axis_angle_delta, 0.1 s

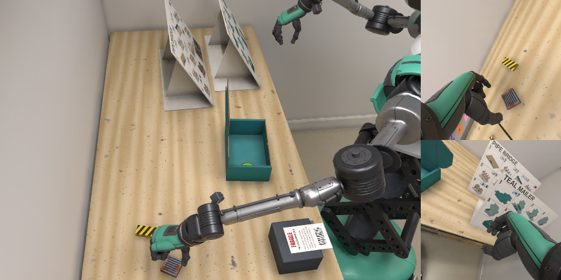R 514 -112 211, -10 -6 -99, 88 46 -11, 28, tips 15 25 124, 21 68 125, 4 68 125, -13 69 122, -28 71 110. L 390 778 83, -5 19 -98, -98 -21 1, 47, tips 15 -5 124, 15 -89 126, 6 -44 74, -10 -40 66, -22 -39 60. Base. Camera 63 1103 1001, 37 -57 -73, -83 -56 2

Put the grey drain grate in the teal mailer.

right position: 0.0 0.0 0.0; gripper: 2.8; thumb: 0.0 0.0 0.0; index: 0.0 0.0 0.0; middle: 0.0 0.0 0.0; ring: 0.0 0.0 0.0; little: 0.0 0.0 0.0
left position: 0.3 -0.7 -1.5; rotation: -0.21 -0.39 -0.90 1.1; gripper: 4.7; thumb: 0.0 0.0 0.0; index: 0.0 0.0 0.0; middle: 0.0 0.0 0.0; ring: 0.0 0.0 0.0; little: 0.0 0.0 0.0
base: 0.0 0.0 0.0
